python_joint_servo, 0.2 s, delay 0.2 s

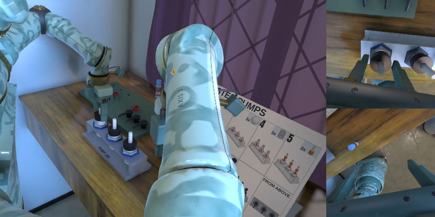R joints 126 53 -82 116 -117 134 -163, 441 -233 283, 0 0 -100, 0 -100 0, 110. L joints 127 65 -117 131 121 -94 103, 412 271 109, 0 0 -100, 19 -98 0, 50. Torso joints 199. Base. Camera 259 -546 614, 37 78 -50, 92 -39 8
right.servo_j([2.191, 0.930, -1.436, 2.024, -2.049, 2.342, -2.846])
right.gripper.move(0.110)
left.servo_j([2.223, 1.128, -2.046, 2.295, 2.111, -1.647, 1.804])
left.gripper.move(0.050)
torso.move(0.199)
base.move(0.000, 0.000, 0.000)

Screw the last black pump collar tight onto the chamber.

left.servo_j([2.300, 1.110, -2.136, 2.293, 2.108, -1.594, 2.631])
